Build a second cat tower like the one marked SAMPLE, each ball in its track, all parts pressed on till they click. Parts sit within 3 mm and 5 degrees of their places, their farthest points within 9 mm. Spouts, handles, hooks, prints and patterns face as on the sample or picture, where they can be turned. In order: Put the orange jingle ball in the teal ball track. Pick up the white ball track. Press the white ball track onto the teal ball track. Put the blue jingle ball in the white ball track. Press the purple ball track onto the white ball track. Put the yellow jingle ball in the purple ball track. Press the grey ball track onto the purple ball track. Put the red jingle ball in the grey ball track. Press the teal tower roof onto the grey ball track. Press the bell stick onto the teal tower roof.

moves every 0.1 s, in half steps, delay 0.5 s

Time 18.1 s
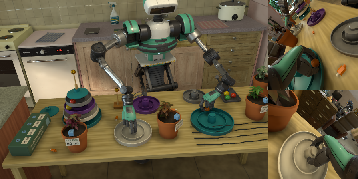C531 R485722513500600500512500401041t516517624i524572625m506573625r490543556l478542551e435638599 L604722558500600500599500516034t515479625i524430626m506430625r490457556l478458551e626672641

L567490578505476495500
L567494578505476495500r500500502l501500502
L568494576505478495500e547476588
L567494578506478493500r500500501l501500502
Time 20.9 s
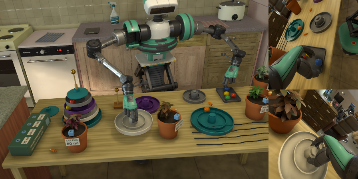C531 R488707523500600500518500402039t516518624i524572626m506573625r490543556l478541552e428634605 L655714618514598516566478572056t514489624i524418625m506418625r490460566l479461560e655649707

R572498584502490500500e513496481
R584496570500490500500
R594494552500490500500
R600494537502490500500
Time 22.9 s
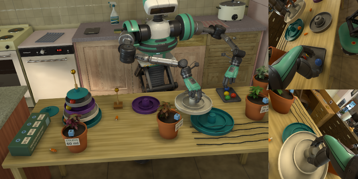C531 R581699547499600501553501415039t515518624i524572626m506573625r490543556l478541550e482635582 L655714618515598516566478572056t514489624i524418625m506418625r490460566l479461560e655649707

R521510480498498500500
R504502491
hold
hold
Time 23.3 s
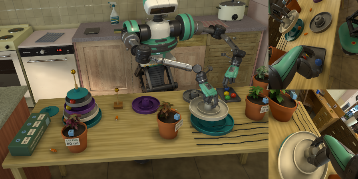C531 R600702536500600502559502420039t515518624i524572626m506573625r490543556l478541550e505639586 L656714618515598516566478572056t515489624i524418625m506418625r490460566l479461560e655649707

hold
hold
R495504495 L500520502t500494501i500505500m500505500
R492510492 L497540503
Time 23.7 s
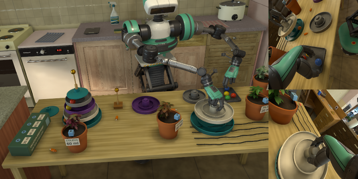C531 R605704533500600501561501421039t515518624i524572626m506573625r490543556l478541550e516641591 L656714618514598516566478572056t515489624i524418625m506418625r490460566l479461560e655649707

R493514494 L500540502i500505500m500505500
R499516498 L500528500t500496500i500505500m500505500
R500516500 L500516500t500496500i500505500m500505500
R500518502 L500508500t500496500i500505500m500505500
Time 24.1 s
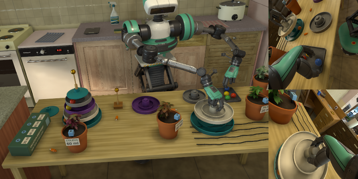C531 R604704532500600501561501420039t515518624i524572626m506573625r490543556l478541550e515641591 L656714618514598516566479572055t515488624i524418625m506418625r490460566l479461560e655649707

R500524500 Lt500495500i500505500m500505500
R500528500 Lt500495500i500505500m500505500
R500536502 Lt500495500i500505500m500505500
R498548501 Lt500494500i500505500m500501500
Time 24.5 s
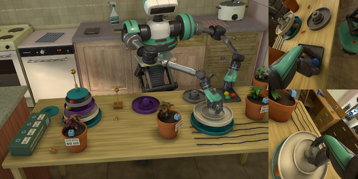C531 R604708531500600501561501420039t515518624i524572626m506573625r490543556l478541550e516643591 L655722618514598516566478572042t515482625i524425625m506425625r490460566l479461560e655650706

R498548500 Lt500498500i500501500m500501500
Lt501492498i499503499m500504499r500500499l500500499
Lt502486496i499506498m500508497r500500497l500500497
Lt502481494i499509497m500510496l501500497
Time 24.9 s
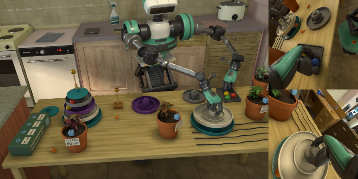C531 R604710531501600500561500420039t515518624i524571625m506573625r490543556l478541550e517644593 L655722618515598516566479572030t515477625i524431625m506431625r490460566l479461560e655651706

Lr500500497l501499497
Lr500500497l501499497
L504502493t501482495r500500497
L505504489r500500497l500500498
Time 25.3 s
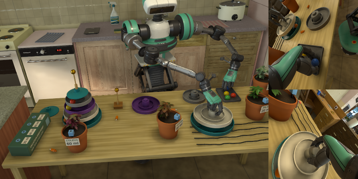C531 R604711531501600500560499420039t515517624i524570625m506572624r490543556l478541550e519645594 L655722619515598516566479572028t515475625i524432625m506432626r490460566l479461559e655651706

hold
L504504491r500499497l500499498
hold
hold
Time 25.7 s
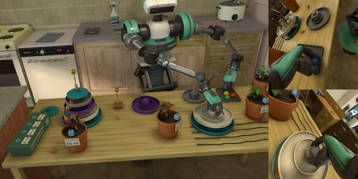C531 R604711531501600500560499420039t515517624i524570625m506572624r490543556l478541550e519645594 L655722619515598516566479572026t515474624i524433625m506432625r490460561l479460555e655651706

R498542501t504541487i498481495m500481494 Lr499499498l500499499
R498528501t502521496i499491498m500491498
R498512501t500499500i499500500m500499500 L503498495
R498508501i500501500m500501500 L503476497r500498499
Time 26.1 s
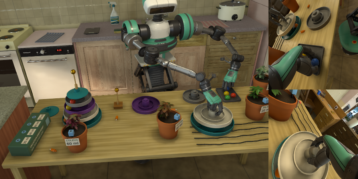C531 R604711531501600500560499420039t515517624i524570625m506572624r490543556l478541550e519645594 L655722618515598516566479572026t515474624i524433625m506432625r490459558l479460553e655651705

R498506501t500499500i500501500m500501500 L499448496
R497500503t500499500i500502500m500502500 L490424489498500501500
R497494503t500498500i500503500m500503500 L482414479495498503500
R498480500t500493500i500510500m500510500r500500503l500500503 L473434467497498503500e514460483
R500468500500502500500t500491500i500514500m500514501r500498506l500499503 L469458459499498504500e520444468
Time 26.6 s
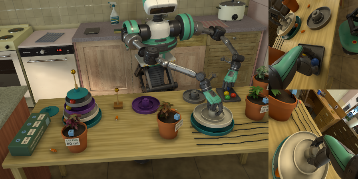C531 R604710531500600501560500420041t515516624i524571625m506573624r490543556l478541550e518645593 L656722618515598516566478572026t515474624i524433625m506432625r490458556l478458551e655651705

R500462500m500510501r500496505l501498506 L471472460500498502500e513468470
R489456503500508500500t500497500r500498505l500499503 L466478453497496503500e500536467
R469448517500516500500m501500500r500499504l500500502 L453486439495498503500
R446448526500524500500t501501500l500500502 L442492426495498503500
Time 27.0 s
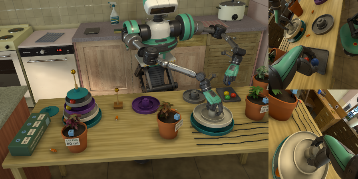C531 R603711532500600501560501420046t515513624i524574625m506575624r490543556l478541550e517644592 L654708615513598514566481573026t515474624i524433625m506432625r490457556l478458551e656648706

R421464536500530500500r500500502 L436494418495498503500
R403486544500534500500 L432496415493498502500
R396502547500534502500l501500502 L432498417493496502500
R396510547501534502500 L433500420493496502500
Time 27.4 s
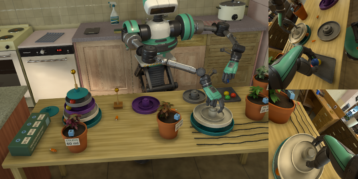C531 R603703532500600501558501419068t514505624i524588625m506588625r490540562l478540556e513640590 L647700605511599513565483574026t515474624i524433625m506432625r490457556l478458551e658644698

R394516544501534502500 L433500420493498504500
R393518542501536502500 L431498419493496504500
R393520540502536500500 L431498421495496503500
R392520537502534500500 L428500423495496503500
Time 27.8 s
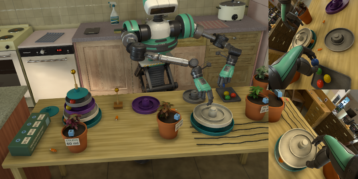C531 R587695539501600500540499408067t515506624i524588625m507588625r490540566l478540558e495633583 L633699588508599510564487576026t515474624i524433625m506432625r490457556l478458551e653661682

R391518535501534502500 L428502425493496504500
R390516537501534502500 L424504430493496504500
R393516540501534502500 L423512438493496504500
R396516545501534502500 L426520451
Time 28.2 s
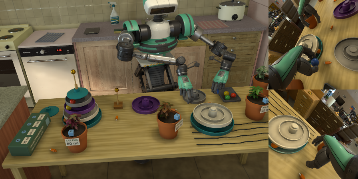C531 R565697549501600499515499401067t515506624i524588625m507588625r490540566l479540559e477632581 L618699570505600507562492578026t515474624i524433625m506432625r490457556l478458551e645669664

R400516554501536502500 L443530472495498503500
R404518563501536502500 L466530490495498503500
R411520569501534502500 L486520499
R424524568501532502500
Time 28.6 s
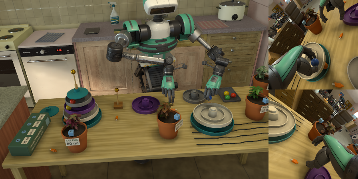C531 R541701557501600499489499401067t515506624i524588625m507588625r490540566l479540559e460633584 L602700554502600504560496580026t515474624i524433625m506432625r490457556l478458551e635671649

R445528555502526500500
R464528537502518500500
R484518517 L502500500
R497506505500502502500
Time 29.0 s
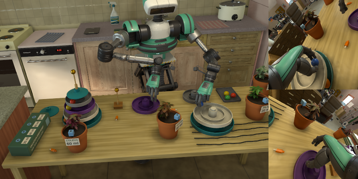C531 R520704568500600499464499407067t515506624i524588625m507588625r490540566l479540559e446635590 L589705546501600501559499581026t515474624i524433625m506432625r490457556l478458551e627674643

hold
R500500500 Lt502482495
hold
hold
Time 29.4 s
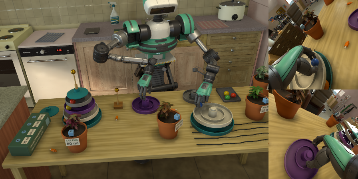C531 R507710580501600500447500415067t515506624i524588625m507588625r490540566l479540559e439638595 L589706546500600500559500581026t515474624i524433625m506432625r490457556l478458551e627674643

L500498502
L497498505
L497498505
hold
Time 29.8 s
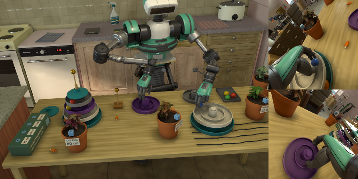C531 R507710581500600499446499416067t515506624i524588625m507588625r490540566l479540559e439639595 L589706546500600500559500581026t515474624i524433625m506432625r490457556l478458551e627674643

hold
R501528502t500502500i500497500m500498500 L504514499t502485496i498507498m500508497
R501554504t500505500i500494500m500495500 L506528499t501494499i499503500m500503499
R501552502t500505500i500494500 L504530501t500501500i501500500m500499500
R500536500t500505500i500494500m500495500 L500520500i501499500
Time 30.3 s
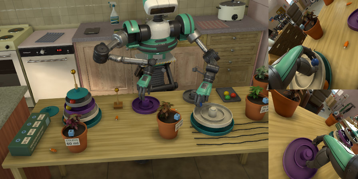C531 R507710581500600499446499416067t515506624i524588625m507588625r490540566l479540559e439639595 L589706547500600500559500581026t515474624i524433625m506433625r490457556l478458551e627675644

R500520502t500505500i500495500m500495500 Lt500501500i500498500m500498500
R500510502i500495500m500495500 L500498500t500502500i500498500m500498500
Rt500504500i500495500m500495500 L500490500t500504500i500496500m500495500r500500501
Rt500504500i500495500m500495500 L500486500t500507500i499493500m500493500r500501502l500502504
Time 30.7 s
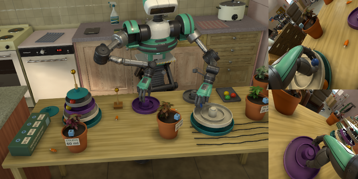C531 R507716581500600500446499416062t515508624i524585625m507586625r490540566l479540559e441641594 L589709547500600500559500581027t516475624i524433625m506432625r490457556l478458551e627675644

Rt500504500i500495500m500495500 Lt500505500r500502506l500501503
Rt499500500i500495500m500498500 Lr500501503l500502506
Rt500508499i499497500m500496499 Lr500501506l501501504
Rt501524495i498491498m499490497r500500498l500500498 Lr500501505l501501504
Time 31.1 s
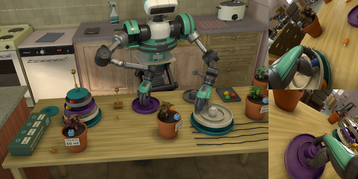C531 R507722581500600499446499416050t515514624i524578625m507579625r490540566l479540559e442644594 L589711547500600500559500581032t515477624i525431625m506430625r490457556l478458551e627676645

Rt503539488i498484496m499483494r500500497 L502496500t500502500i500498500m500498500r500502503
Rt504540487i498481495m499481493l500500497 L505474503t500505500i500495500m500495500r500500502
R500494500t504541486i498479494m500478492r500500497 L512454509500498500500i500495500r500500501
R502472499500494500500i498478494r500500497l501501498 L532450528
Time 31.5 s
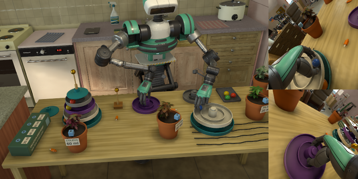C531 R507722581500600499446499416044t515515624i524573625m507575626r490540566l479540559e442644594 L589709547500600500559500581044t515483624i524424625m506423625r490458560l478460555e627676644

R509446496500486500500r500500497l501501498 L555460546
R534428488500476500500t505541485i497479494r500500497l500501498 L568480560
R557424477500470500500 L574500568502498500500
R579440464502468500500m499480493r500501497l500500498 L576514570
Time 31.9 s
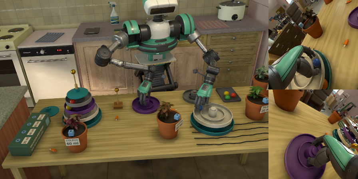C531 R507722581500600499446499416040t515519624i524573625m506574625r490540563l479540557e442644594 L590707547500600500559500581049t515485624i524422625m506421625r490460565l479461559e628675644

R593460455502468500500 L573520571502498500500
R598472452500468500500i497480494l500501498 L570524575
R597476450498468500500 L566524576500498502500
R595478447498468500500r499501499l500501499 L563524577e535464591
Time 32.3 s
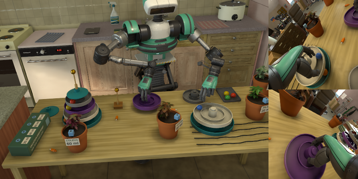C531 R510712580500600499455500411039t514518624i525572625m507574625r490540560l479541554e441639594 L600699556500600499558500581054t515488624i524418625m506418625r490460566l479461559e636673652

R595476447500468498500 L563524579502498500500
R593476447500468498500 L565524580502496500500
R594476445500468498500t506541485r500502499 L568524576
R596474445498468500500 L572520569502498500500
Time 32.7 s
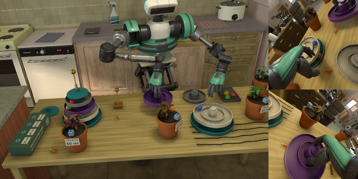C531 R529702571499600500478500403039t515518624i525572625m507574625r491541557l479541552e452635588 L616703572501600500557500582054t515488624i524418625m506418625r490460566l479461559e646672671

R595476447499468498500 L574518559502498500500
R597478448499468498500 L561518544e503472532
R597478448500468498500 L543518527
R599480450500468498500 L521514513
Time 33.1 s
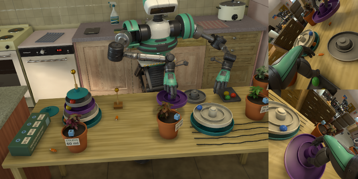C531 R550697559499600501502501400039t515518624i525572625m507574625r490542556l478542551e465632583 L630708589500600499555501583054t515488624i524418625m506418625r490460566l479461559e653662691

R598486452499468498500
R598494454499468498500
R593502457499470498500 L500498500
R572516468498476500500
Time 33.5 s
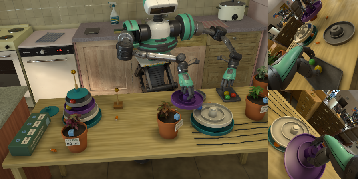C531 R571692547499600500526501403039t516518624i525572625m507574625r490543556l478542551e480630581 L645712601500600499555501584055t515488624i524418625m506418625r490460566l479461559e655651703

R546528478498482500500
R519522488
hold
R497502497
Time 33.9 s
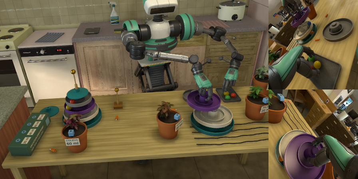C531 R592689537499600501549501413039t516518624i525572625m507574625r490543556l478542551e500631584 L648714603500600500555500584055t515488624i524418625m506418625r490460566l479461559e655652704

hold
hold
L500500500500508500500
L502500499500516500500
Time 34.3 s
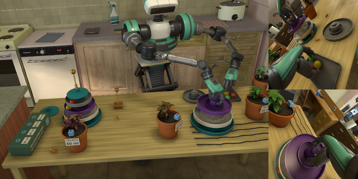C531 R604692532499600501560501420039t516518624i525572625m507574625r490543556l478542551e514635589 L648714603500600500555500584055t515488624i524418625m506418625r490460566l479461559e655652704

L503500497500524500500
L503500497500530500500
L503498497500534500500
L503498497499536498500
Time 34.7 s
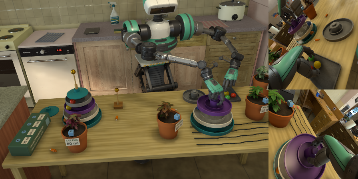C531 R604693531499600500560500420039t516518624i525572625m507574625r490543556l478542551e513635589 L648714603500600500555500584055t515488624i524418625m506418625r490460566l479461559e655652704

L503500497499534498500
L503500497500532500500
L503498497500526500500
L500498498500518500500
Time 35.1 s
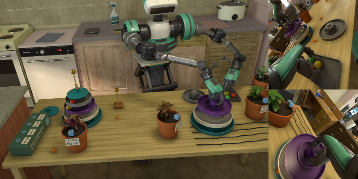C531 R604693531499600500560500420039t516518624i525572625m507574625r490543556l478542551e513635589 L648714603500600500568500573055t515488624i524418625m506418625r490460566l479461559e655655700

L500498500500510500500
hold
hold
hold
